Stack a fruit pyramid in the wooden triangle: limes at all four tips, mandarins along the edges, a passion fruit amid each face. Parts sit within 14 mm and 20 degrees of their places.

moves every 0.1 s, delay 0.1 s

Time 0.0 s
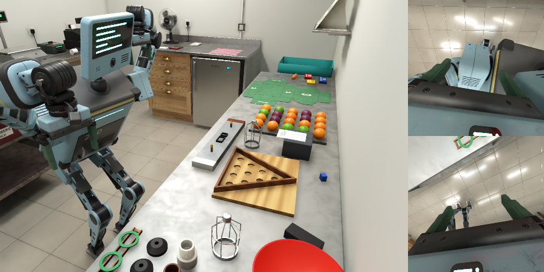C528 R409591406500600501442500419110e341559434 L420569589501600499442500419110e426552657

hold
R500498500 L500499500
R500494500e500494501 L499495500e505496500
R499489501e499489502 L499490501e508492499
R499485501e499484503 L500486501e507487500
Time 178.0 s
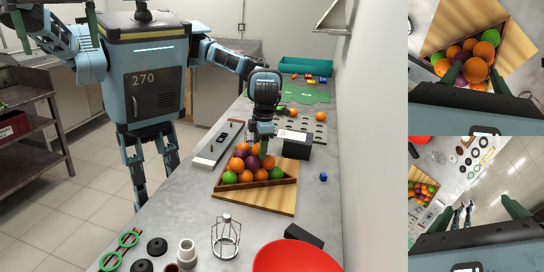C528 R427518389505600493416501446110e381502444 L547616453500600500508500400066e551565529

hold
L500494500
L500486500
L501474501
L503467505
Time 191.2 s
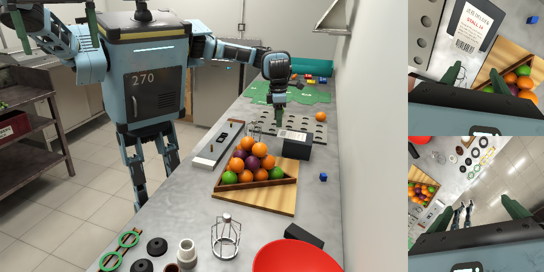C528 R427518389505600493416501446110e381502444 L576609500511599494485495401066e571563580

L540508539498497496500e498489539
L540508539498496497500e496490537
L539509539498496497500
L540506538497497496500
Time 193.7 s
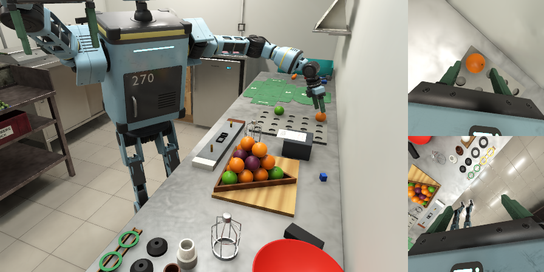C528 R427518389505600493416501446110e381502444 L650626573535593485501484401066e565555615

L507521497500499500495
L507522497e505510484
L506518498
L504512498
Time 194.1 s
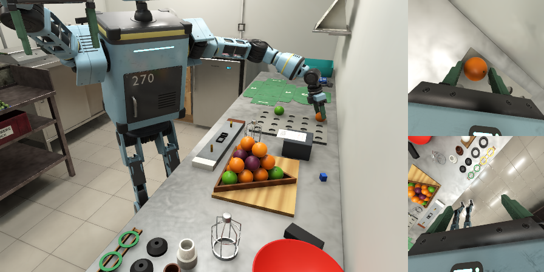C528 R427518389505600493416501446110e381502443 L653635571535593485502484401060e567560608

L502508499
hold
L501502500499500500497
hold
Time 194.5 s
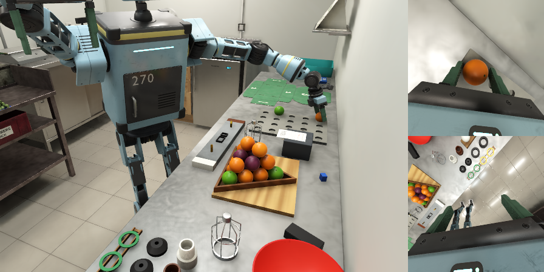C528 R427518389505600493416501446110e381502443 L654637571535593485502484401057e567562606

L500502500500500501492
hold
L500502500500500500492
hold
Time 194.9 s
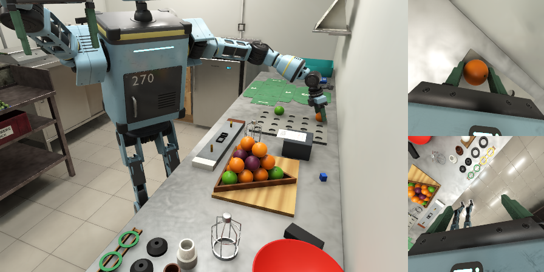C528 R427518389505600493416501446110e381502443 L654637571534593485502484401052e567562606

L500502500500500500492
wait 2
L500496500
L501488500
L501473500
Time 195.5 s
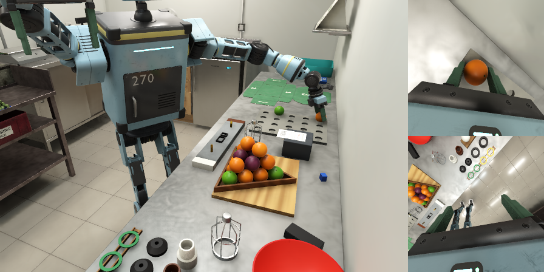C528 R427518389505600493416501446110e381502443 L653637571534593485502484401051e567561606

L498463498
L490461490500498501500
L480467480500497503500
L471478470501496503500
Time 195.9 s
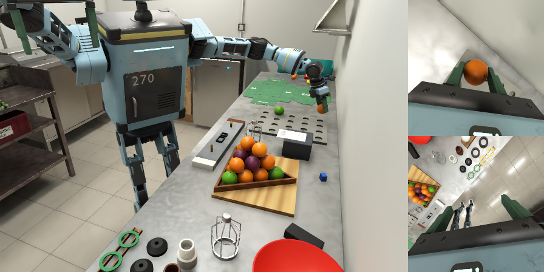C528 R427518389505600493416501446110e381502443 L651621568534593486504483401051e566555612

L465488464501496503500
L462493461500496503500
L462492462500496504500
L461492462500496504500
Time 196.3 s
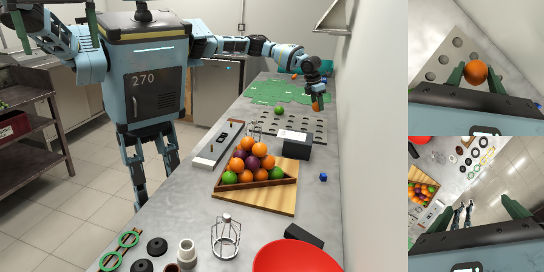C528 R427518389505600493416501446110e381502443 L638616555531594488510485402051e566553613

L462493461500496504500
L461493461500495504500
L462493461501495504500e506503481
L462493461501495504500
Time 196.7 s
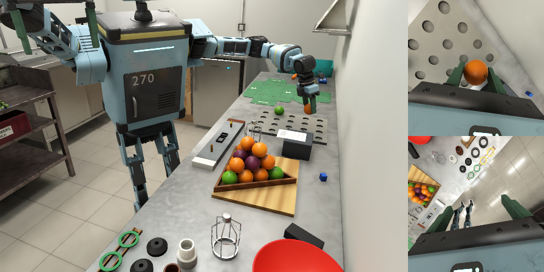C528 R427518389505600493416500446110e381502443 L619613536526596491519486403051e568555607

L462492461501495504500
L461493462500495504500
L462492462500495504500
L462493462501495504500
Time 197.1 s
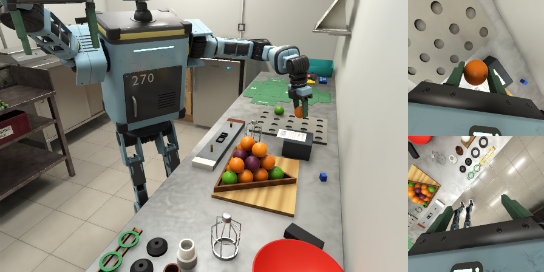C528 R427518389505600493416501446110e381502444 L602610520521598494527488404051e570558595

L462493462501495504500
L461492461500495504500e502503463
L461492461500495504500
L461492462500495504500
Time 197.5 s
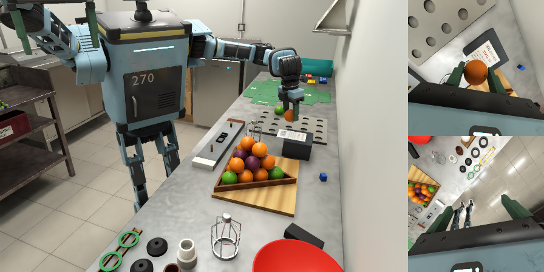C528 R427518389505600493416500446110e381501444 L588607505516599496534491406051e571560583

L462493462501495504500
L462493461501495504500
L462493461500496504500
L462492462500496503500e489498458
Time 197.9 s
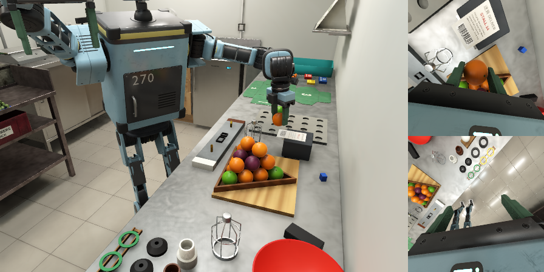C528 R427518389505600493416500446110e381501444 L571604488510599498541494409051e569562565

L461492462500495503500e487496457
L461492461500495503500e483497457
L462493462500496503500e480498457
L462492461500496503500e478496458
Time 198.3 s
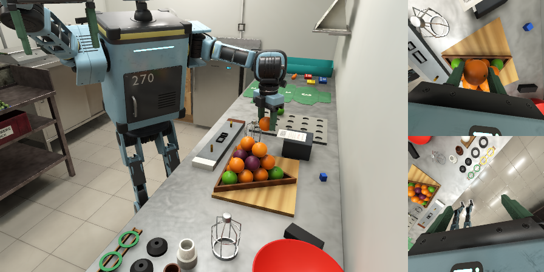C528 R427518389505600493416500446110e381501444 L552600470505600499548497413051e561561542

L463496463500497503500e476497461
L468502468500497503500
L475505474
L483508483500498501500
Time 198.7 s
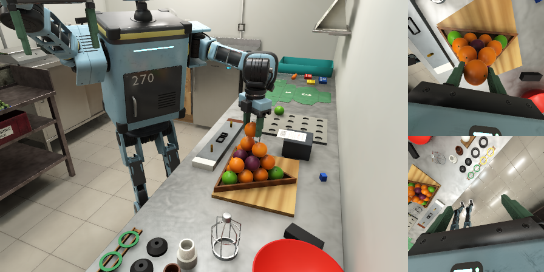C528 R427518389505600493416501446110e381501444 L537599455500600500553500415051e551560527

L490505490
L496502495
hold
hold
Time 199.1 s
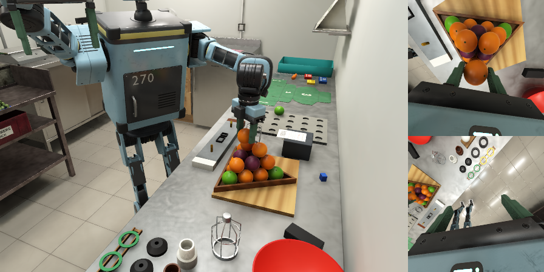C528 R427518389505600493416501446110e381501444 L533601451500600500554500416051e548561525

hold
L500505500
L500511501
L500519501
L500524500
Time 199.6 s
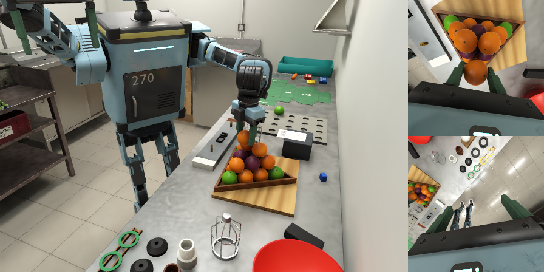C528 R427518389505600493416501446110e381501444 L534605451500600500554500416051e548563525

L500524500
L500519500
L500513500
L500508500500500500516
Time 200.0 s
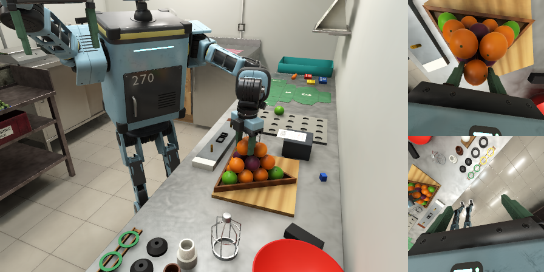C528 R427518389505600493416501446110e381501444 L534613451500600500554500416051e547567526

L500504500
L500502500
hold
hold
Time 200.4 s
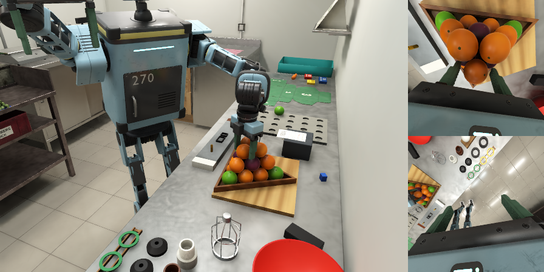C528 R427518389505600493416501446110e381501444 L534616451500600500554500416067e547568526

hold
L500494500
L501485501
L502472502e505484500
L504464507e509481503
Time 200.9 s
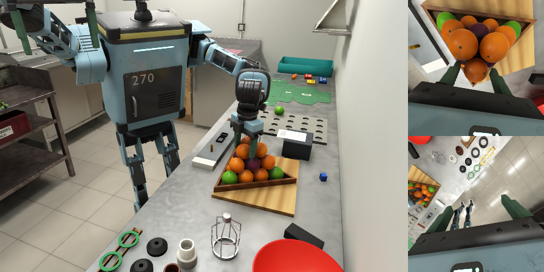C528 R427518389505600493416501446110e381501444 L534611451500600500554500416067e548565526

L511473523500500501500e519490519
L520490541e528501537
L526500551
L526501552501500501500
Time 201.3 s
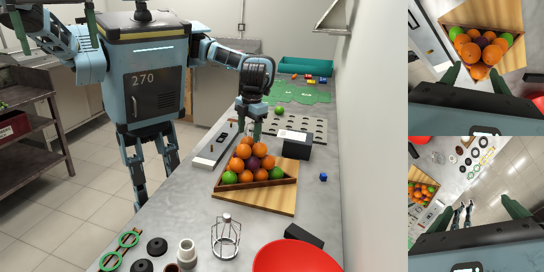C528 R427518389505600493416501446110e381502444 L538602460500600500554500416067e555563534

L525503551
L525503551501501501500
L525503551
L525503551501500501500
